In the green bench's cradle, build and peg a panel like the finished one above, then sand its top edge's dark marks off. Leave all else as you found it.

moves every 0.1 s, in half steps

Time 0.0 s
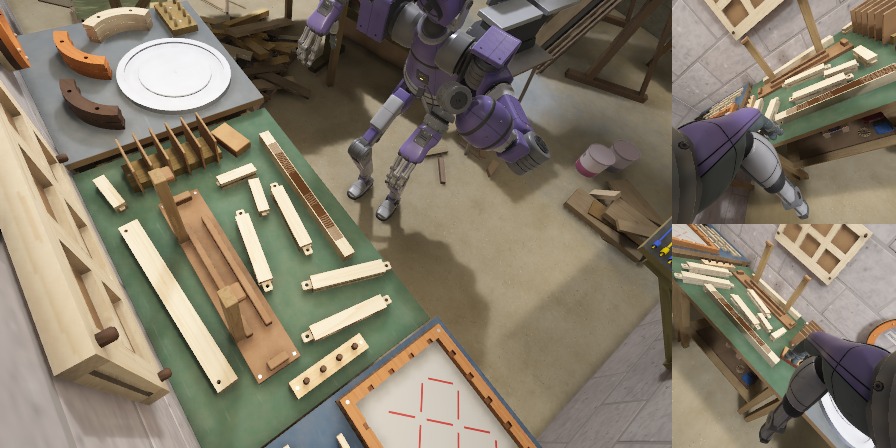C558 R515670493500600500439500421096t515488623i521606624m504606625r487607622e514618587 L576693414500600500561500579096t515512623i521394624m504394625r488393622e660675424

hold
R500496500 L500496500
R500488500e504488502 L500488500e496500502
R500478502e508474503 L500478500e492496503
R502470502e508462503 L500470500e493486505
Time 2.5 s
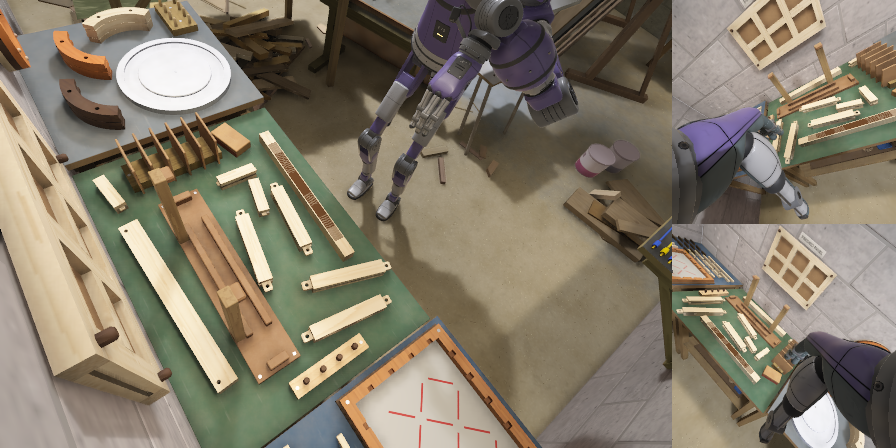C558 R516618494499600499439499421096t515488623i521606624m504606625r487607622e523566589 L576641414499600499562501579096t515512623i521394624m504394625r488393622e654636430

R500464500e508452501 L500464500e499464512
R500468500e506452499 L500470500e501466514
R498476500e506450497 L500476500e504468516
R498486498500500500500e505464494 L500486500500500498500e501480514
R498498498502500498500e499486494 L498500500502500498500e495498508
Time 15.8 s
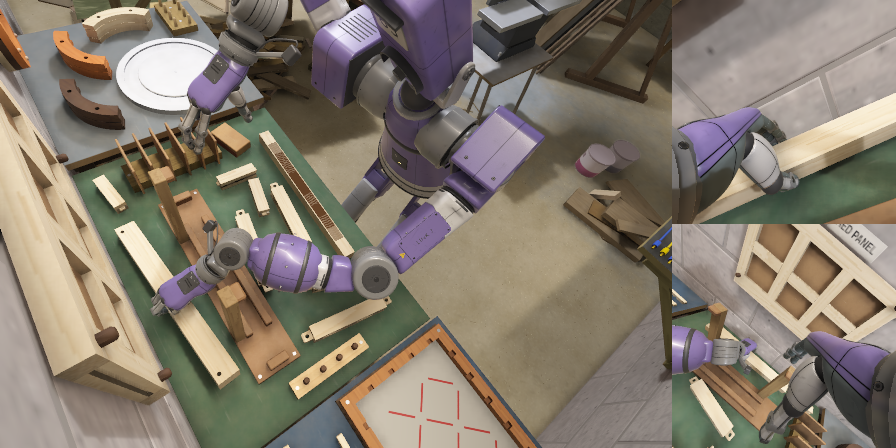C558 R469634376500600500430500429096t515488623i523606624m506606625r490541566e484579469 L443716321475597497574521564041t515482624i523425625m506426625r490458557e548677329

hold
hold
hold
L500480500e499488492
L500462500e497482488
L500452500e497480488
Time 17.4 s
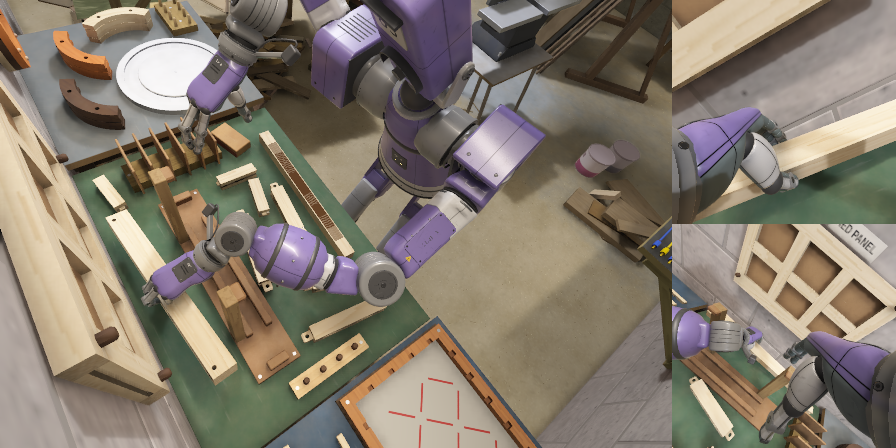C558 R468634376500600500430500429096t515488623i523606624m506606625r490541566e484579469 L443696320469595495574527562041t514482624i523425625m506426625r490457556e550671323

L524402484489508527500e540490458
L525396486489508529500e540486460
L525394490489508529500e535488465
L526396496489508527500e531488471
L530400505490506525500e524490476
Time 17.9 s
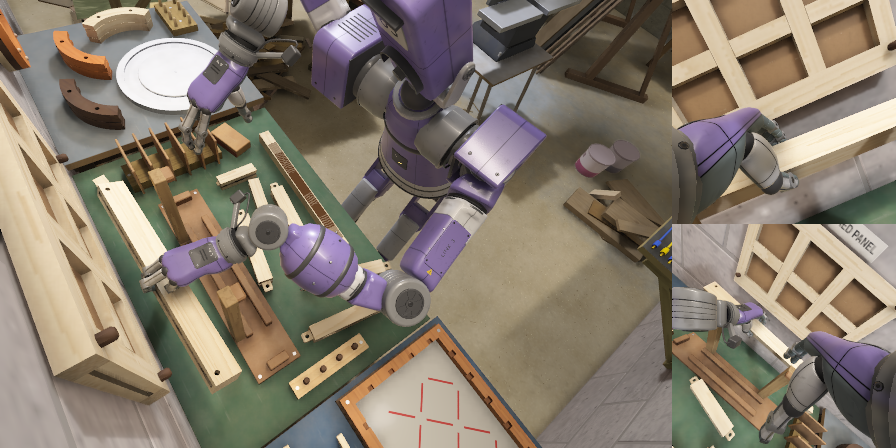C558 R468634376500600500430500429096t515488623i523606624m506606625r490541566e484579469 L449668317445583489568551553041t514482624i523425625m506426625r490457556e560668313

L532400521489502527500e517492486
L534408539492500525500e507496495
L534424561494496522500e489500507
L537444582494492518500e476508520
L535472594495490514500e467516531
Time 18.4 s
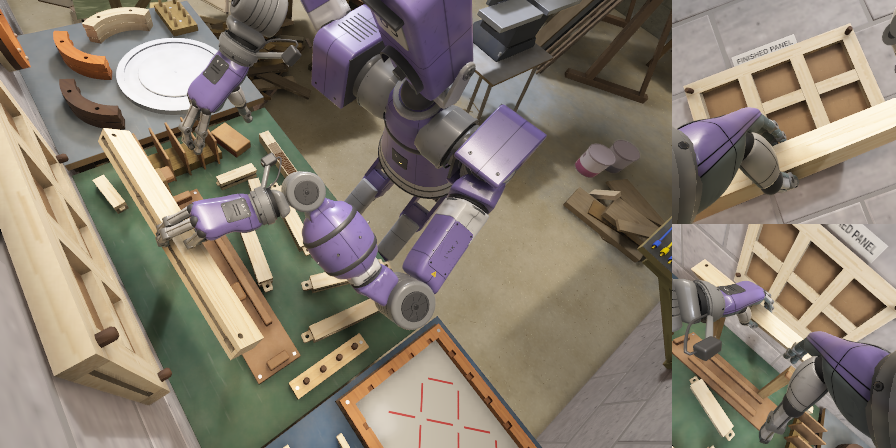C558 R469634376500600500430500429096t515488623i523606624m506606625r490541566e484579469 L458645329429568482554569549041t514482624i523425625m506426625r490457556e560668313

L539494602497490510500e464522539
L543520598497492508500e472532542
R500504500500500498500t500503501i501494501m500497500 L548540591495494508500e486540539
R503526494501504488500t500508501i501489501m500492500 L553564575493498505500e512548527
R507550487502510478500t500512501i500486501m500488500 L557576558491502505500e535552513
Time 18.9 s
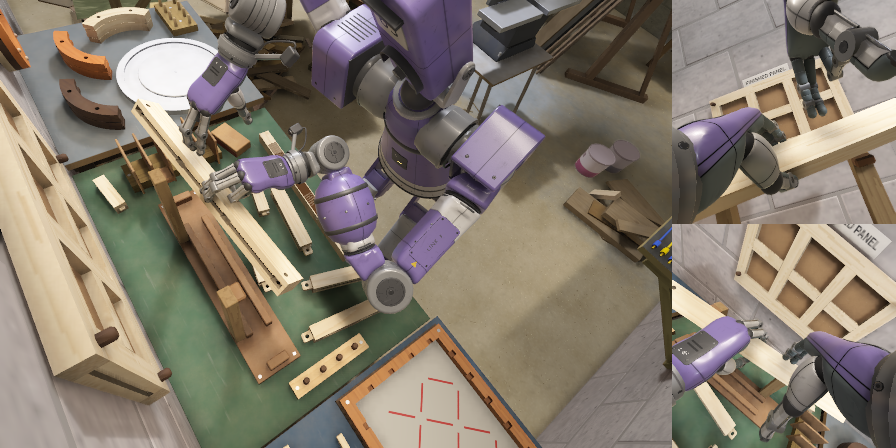C558 R469636376504600501429503429096t515491624i524599625m506603625r490541566e483579468 L470651353425561475545575548041t514482624i523425625m506426625r490457556e556677322

R512568479505512472500t500511500i500488500m500488500 L559586540491506505500e558552499
R517580473505514470500t500511500i500489500m500488500e456520452 L560592528489508507500e577550491
R525582466503516470500t500512500i500489500m500488500e453524445 L561594516489510507500e590542484
R534584461501518470500t500514500i500490500m501488500e453530441 L559598510489510509500e598534483
R534576463499516472500t500511500i500495500m501490500e459530448 L560596504489508511500e596524485
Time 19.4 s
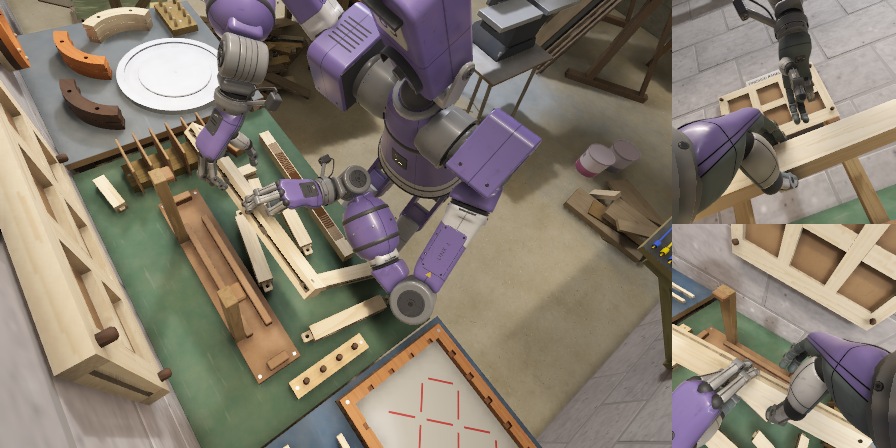C558 R475657368530595501424525440058t515510624i524581626m506584625r490541566e473584455 L486674360419552474541583538041t514482624i523425625m506426625r490457556e576689320

R527570470497516470500t500504500i500496500m500495500e459540462 L558592501489508509500e591518489
R516558483497516470500t500503500m500497500e459552484 L546574500491506507500e569510494
R505552494495514467500t500508499i500494499m500495499r500500499 L534556501493504507500e549506497
R496548502495512465500t500501500i500499500m500499500r500499500 L518530500
R495544506497512468500i500501500 L506510501
